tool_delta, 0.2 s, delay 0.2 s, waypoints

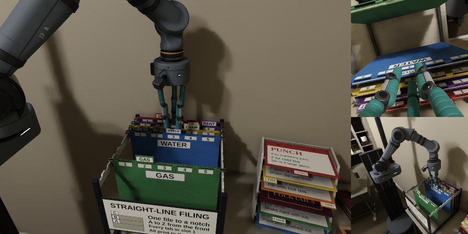R -14 361 633, -1 100 -1, -93 -1 -36, 28. Camera 674, -1 47 88, 100 2 0

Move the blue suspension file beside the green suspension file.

R497497501501500500500
